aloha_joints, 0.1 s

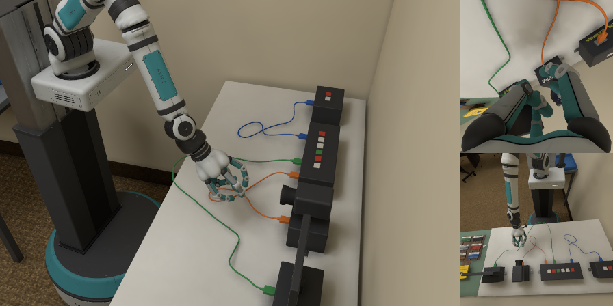R joints 20 41 111 -74 -16 51, 667 -148 126, 59 7 -81, 80 10 59, 49, tips 0 28 100, 22 -7 147, 20 28 147, -20 28 147, -21 -7 147. Torso joints 757. Base. Camera 970 -944 1012, -28 70 -66, 93 37 0
[0.350, 0.711, 1.931, -1.297, -0.285, 0.898, 0.31, 0.000, 0.028, 0.100, 0.022, -0.007, 0.147, 0.020, 0.028, 0.147, -0.020, 0.028, 0.147, -0.021, -0.007, 0.147, 0.757, 0.000, 0.000, 0.000]

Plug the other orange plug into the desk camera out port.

[0.349, 0.711, 1.931, -1.297, -0.284, 0.899, 0.38, 0.000, 0.024, 0.113, 0.035, -0.011, 0.147, 0.029, 0.039, 0.147, -0.028, 0.040, 0.147, -0.034, -0.011, 0.147, 0.757, 0.000, 0.000, 0.000]
